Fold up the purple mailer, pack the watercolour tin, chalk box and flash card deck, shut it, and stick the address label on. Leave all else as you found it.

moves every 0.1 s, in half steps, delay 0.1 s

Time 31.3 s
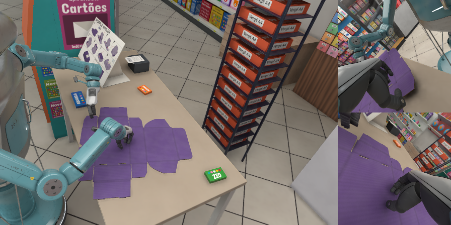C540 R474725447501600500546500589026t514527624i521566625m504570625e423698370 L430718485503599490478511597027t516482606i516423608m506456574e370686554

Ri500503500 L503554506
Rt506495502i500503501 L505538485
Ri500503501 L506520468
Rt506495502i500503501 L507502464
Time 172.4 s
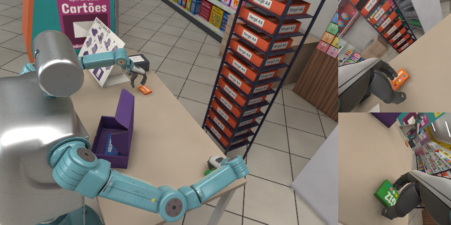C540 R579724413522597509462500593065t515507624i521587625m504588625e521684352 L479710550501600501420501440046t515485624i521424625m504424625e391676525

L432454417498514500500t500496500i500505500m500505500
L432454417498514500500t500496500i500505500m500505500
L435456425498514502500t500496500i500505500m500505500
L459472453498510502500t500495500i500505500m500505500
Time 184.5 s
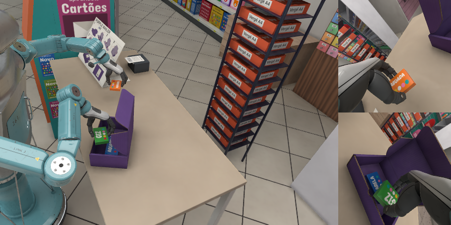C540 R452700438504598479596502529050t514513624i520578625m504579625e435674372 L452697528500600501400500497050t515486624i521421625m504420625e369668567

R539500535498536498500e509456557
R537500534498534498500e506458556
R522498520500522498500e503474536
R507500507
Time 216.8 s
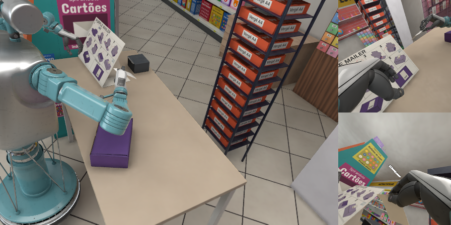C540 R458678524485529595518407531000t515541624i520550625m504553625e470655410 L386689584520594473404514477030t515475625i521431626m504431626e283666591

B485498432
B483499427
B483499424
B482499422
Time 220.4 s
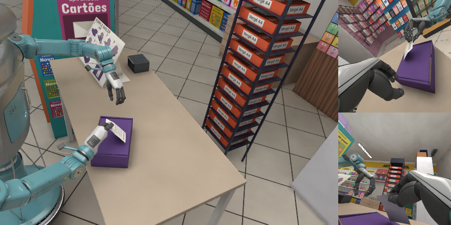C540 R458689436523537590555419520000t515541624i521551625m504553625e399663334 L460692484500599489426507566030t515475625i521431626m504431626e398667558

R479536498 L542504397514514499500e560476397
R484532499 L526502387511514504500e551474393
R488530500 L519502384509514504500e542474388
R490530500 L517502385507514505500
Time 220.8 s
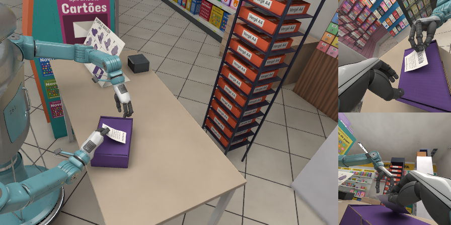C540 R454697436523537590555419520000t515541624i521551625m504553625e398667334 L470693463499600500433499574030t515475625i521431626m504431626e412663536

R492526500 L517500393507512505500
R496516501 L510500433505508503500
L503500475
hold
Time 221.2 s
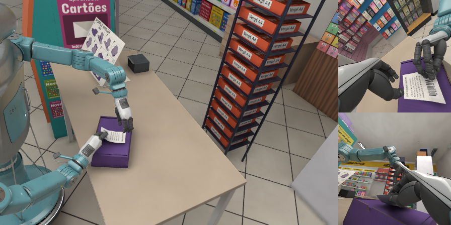C540 R452702436523537590555419520000t515541624i521551625m504553625e399669335 L473694443495600506440493580030t515475625i521431626m504431626e416658513

hold
hold
hold
hold
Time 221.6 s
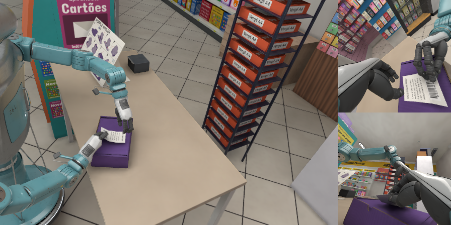C540 R452702436523537590555419520000t515541624i521551625m504553625e399669335 L473694442496600506440493580030t515475625i521431626m504431626e417658513

L502500502
hold
hold
hold
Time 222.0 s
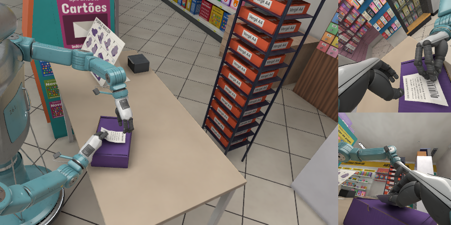C540 R452702436523537590555419520000t515541624i521551625m504553625e399669335 L474694443496600506440493580030t515475625i521431626m504431626e416658513

L483528505505500505500
L467554510510500508500
L473558509509500506500
L486542503505500503500
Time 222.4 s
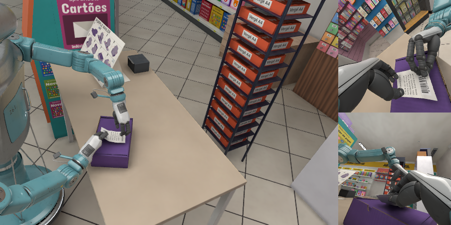C540 R452702436523537590555419520000t515541624i521551625m504553625e399669335 L469701444492599510440488579030t515475625i521431626m504431626e416661515

L494530501
L498522500
L500512500
hold
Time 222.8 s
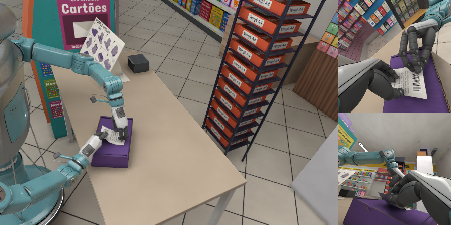C540 R452702436523537590555419520000t515541624i521551625m504553625e399669335 L468706444492599511440487579029t515475625i521432625m504431625e415664515

hold
Rt501507498i500495498m500498499
Rt499500500i500499500m500499500 Li501498500
Rt500499500i500501500m500501500
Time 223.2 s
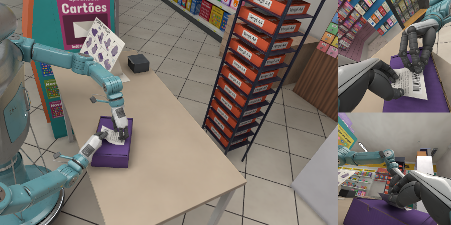C540 R452702436523537590555419520000t515540624i521551626m504553625e399669335 L468706444492599510440487579029t515475625i521432625m504431625e415664515

Rt500499500i500502500m500502500
Rt500498500i500505501m500503500
Rt500498499i500505500m500503500 Li500498501
Rt500491499i500510498m500508500
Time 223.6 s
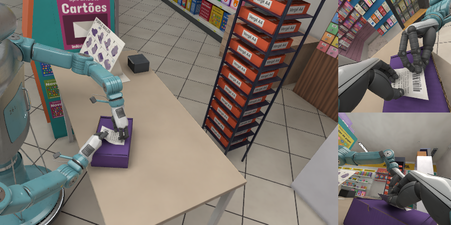C540 R452702436523537590555419520000t515538625i521550626m504555625e399669335 L468706444492599510440487579029t515476625i521432625m504431625e415665515

Rt500488499i500515499m500509500 Li500497501m500498501
Rt500488500i500514500
R500500498t501491500i500507500 L500508502
Ri500501500
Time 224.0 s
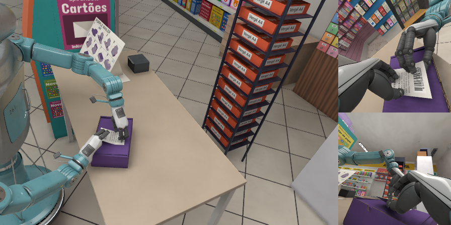C540 R452702436523537590555419520024t514526624i521565626m504564625e399669335 L468706444492599510440487579029t515476625i521431625m504431625e415664515

hold
Rt502499501
Rt503500501
Rt503502501 Li500496501
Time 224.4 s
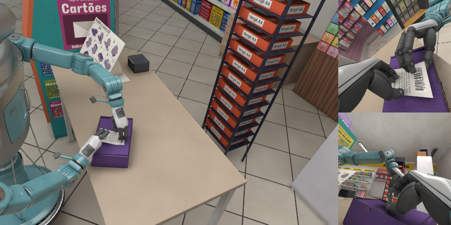C540 R452702436523537590555419520027t514523624i521565625m504565625e399669335 L468706444492599510440487579029t515476625i521431625m504431625e415665515

Rt503503500
Rt503503500 Li499496501
Rt500504500 Lm501497501
Lm501498500
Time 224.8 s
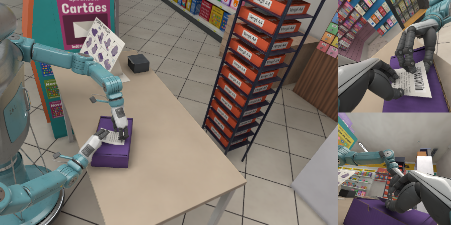C540 R452702436523537590555419520024t517526624i521565625m504565625e399669335 L468706444492599510440487579030t515476625i521431626m504431625e415665515

R504502499 Li500496500
Rt499501500 Lm500498500
hold
hold
R495500497 Lm499499501
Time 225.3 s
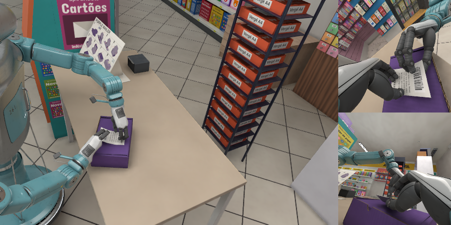C540 R452702436523537590555419520021t515528624i521565625m504565625e399669335 L468706444492599510440487579030t515476625i521431625m505430625e415665515

R487498494
R482498493 Li500497501
R484498493
R485498495
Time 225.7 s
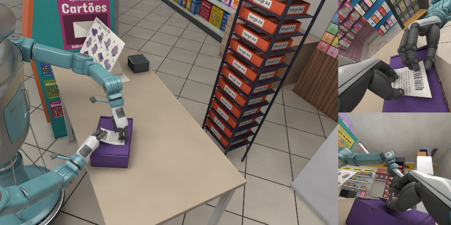C540 R449702435523537590555419520021t515528624i521565625m504565625e397669334 L468706444492599510440487579030t515476625i521431625m504430625e415665515

R484498493
R489498496 Lm500499501
hold
hold
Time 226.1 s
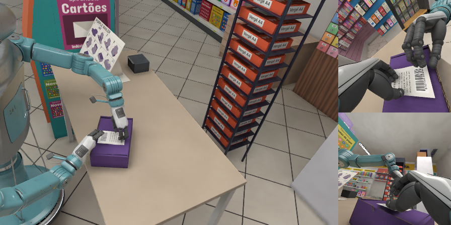C540 R447701434523537590555419520021t515528624i521565625m504565625e395668332 L468706444492599510440487579030t515476625i521431625m504430625e415665515

hold
hold
R498494478498498500500t500501500i500501500e490480488 Lm499500501
R496488458494498499500t501510498i500495499m500497499e477468476 Li501496501
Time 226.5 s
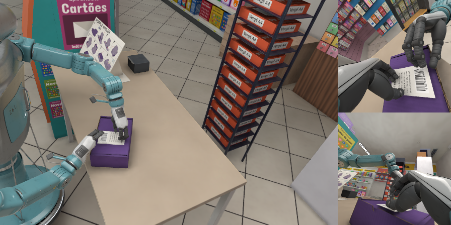C540 R447701433523538590555419520021t515528624i521565625m504565625e395668332 L468706444492599510440487579030t515476625i521431625m504430625e415665515

R504488458483492495500t500502500i500499500m500498500
R518494474472486491500t500507498i500496499m500498499
R530498484468484490500t501517494i500489497m500494498
R530500486467484488500t500501500i500500501m499500500 Li500497501m500498500
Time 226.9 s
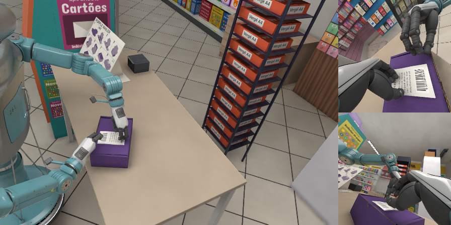C540 R448699426519549585549420535012t516535623i521561624m504562624e392661328 L468706444492599510440487579030t515476625i522430625m503431626e415664515

R530500486465484488500t501507498i500496499m500497500 Lm501498500
R528500487466484490500t499489504i500505502m500502502
R528500489466484490500
R528502489465484488500
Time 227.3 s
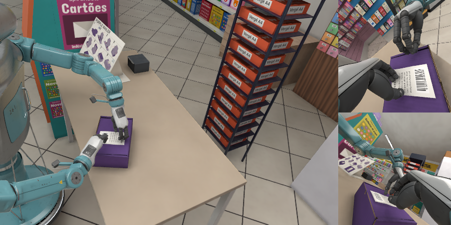C540 R454700422514567573537428559007t516538623i521559625m504561625e395653330 L468706444492599510440487579030t515476625i521431626m504430625e415664515

R528500489465484488500e522462518
R526502489468486490500i500501500e517472515
R521512490474488493500e517484515
R515524493480490494500 Lm500501500
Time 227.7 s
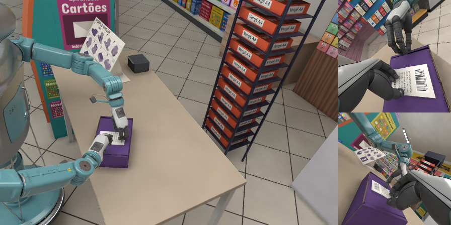C540 R459701420513580558526441576014t515532625i521561625m504562625e400645333 L468706444492599510440487579030t515476625i521431626m504430625e415664515

R509530496
R504530499 Li499497500
R500522500t500499500
Rt499495501
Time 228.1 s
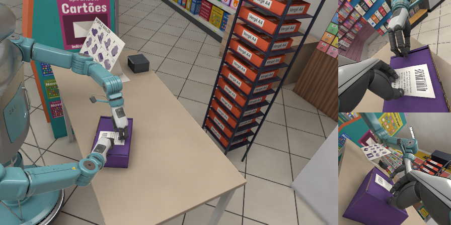C540 R461705419513585552521447582010t516536624i521562625m504562625e403645336 L468706444492599510440487579030t515476625i521430626m504431625e415664515

Rt499491502
Rt499489502
Rt499488502 Li500498501
Rt498487503 L496510501497504496500
Rt498486503 L485514497486510490500
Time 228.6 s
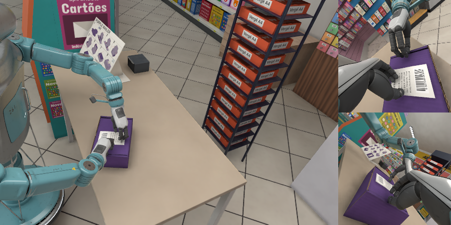C540 R461706419513585552521447582009t516538622i521562625m504562625e403646336 L468706444492599510440487579030t515476625i521430625m504431625e415665515

Rt498485503 L470516493481518487500
Rt498484503 L460514495486524490500e486528545
Rt498484503 L455514496493528497500i502498500e490518532
Rt498483503 L451514499498530500500t501501500e490514524
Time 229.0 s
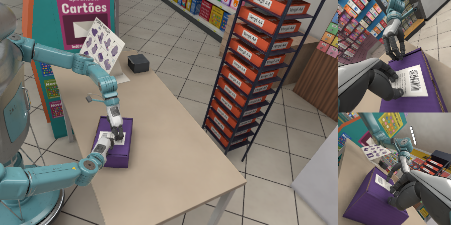C540 R461706419513585552521447582010t516536623i521562625m504562625e403645336 L464706443501600500449501586030t514475624i520429626m504431625e413670524

Rt498482503 L449512499500532502500
Rt498481503 L449512499500532502500t502503501
Rt498481503 L457512496500528502500t503504501i499501500
Rt498480504 L468512490500522502500t504505501i499502500
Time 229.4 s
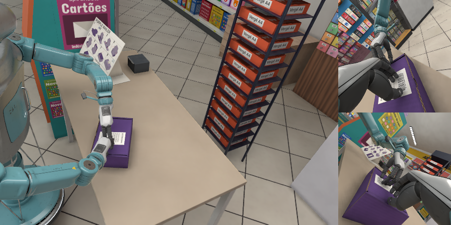C540 R461706419513585552521447582011t515536623i521562625m504562625e403645336 L454707443502600498469502595028t513473624i522429626m504431625e412672528

L483510483
Rt498479503 L498510480500500502500t505504501
L519510482500488502500t506502501
Rt498478502 L537510489498478502500
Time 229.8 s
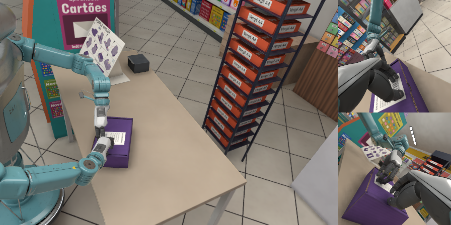C540 R461705419513585552521447582012t515535624i521562625m504562625e403645336 L450707440501600499477502597033t513479624i521431626m504431625e412672526

L548510495498474500500t504495500
Rt498478502 L553510498498472500500t500493499
Rt499477502 L555510498500470498500t496492499i500502500m500501500
L555510498500470498500i500500499m499500500
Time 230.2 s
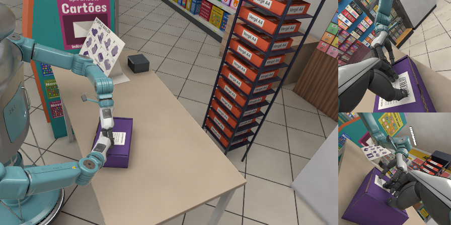C540 R461705419514584552521446582013t515534624i521562625m504562625e403645336 L456707439500600499464501593036t521482625i521431626m504431625e413671522

L553508498500470498500t494494499i500499500m500499500
Rt499476502 L555508500500470500500t494495499
L545508500498478500500t494496499
L525508501500488498500t496498500m500497501
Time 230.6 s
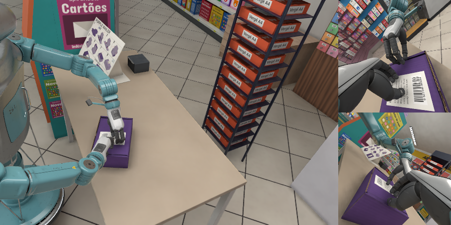C540 R461705419514584552521446582013t515534624i521562625m504562625e403645336 L468707438501600499443501582028t516475624i521432625m504432625e414669517

Rt499475503
Lt498500500m499497501
L504510499500500500500t498501500i500498500
R501516494t499475502
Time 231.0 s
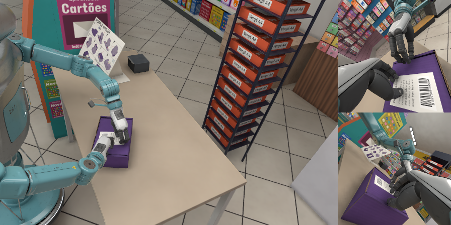C540 R461705419514584552520446582014t515533624i521562625m504562625e403645336 L470706438502600499439502579027t514473624i521431625m504431625e414669516

R499508496 Lt499501500
R500496500t499475502 Lt499502501
R500476500 Li500501500m500499501
R500460500e491482494 Lt499502501
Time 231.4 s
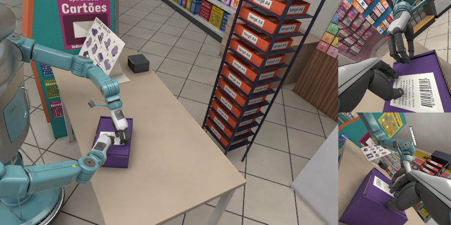C540 R461703420513585552521447582022t515525626i521562625m504562625e403644336 L471706438502600498439502579029t514474624i521430625m504430625e414669516

R500468500t499489500e491488494
Rt500513499e498496498 Lt500502500
Rt501520498
Rt501519498 Lm501499500
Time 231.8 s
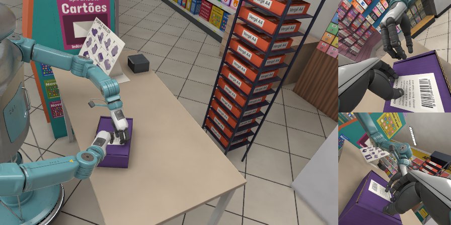C540 R461698420513585551521447582030t514517626i521562625m504562625e401642335 L471706438502600498439502579029t514475624i521431625m504430625e414669516

hold
R494490481t500498499i500507500m500507500e483500487 L500500502t501498500i500501500m500501500
R485468442t500489500i500513500m500513500e455502464 L500480502t501493499i500504499m500503499
R475452413t500485500i500516500m500516500e429508448 L500454510500498502500t501488498i500507499m500505499e506470511
